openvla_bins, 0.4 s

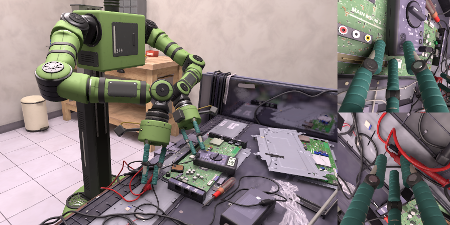R -53 169 606, -14 97 -21, -58 9 81, 21. L 100 117 768, 28 83 -48, 27 -55 -79, 28. Camera 419, 4 -94 -33

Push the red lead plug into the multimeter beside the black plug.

128 129 127 128 128 128 53 129 128 128 128 128 128 44
